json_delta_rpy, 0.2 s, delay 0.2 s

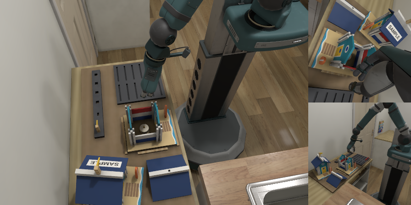R 210 -455 1075, -46 1 -89, 78 -48 -41, 14, tips 15 32 125, 21 61 125, 4 62 126. Base. Camera 716 -543 1741, -54 11 -83, 19 98 1

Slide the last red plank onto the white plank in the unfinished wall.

{"arm": {"position": {"x": -32.0, "y": 8.9, "z": -9.4}, "rotation": {"roll": -1.6, "pitch": -2.1, "yaw": -7.7}}}
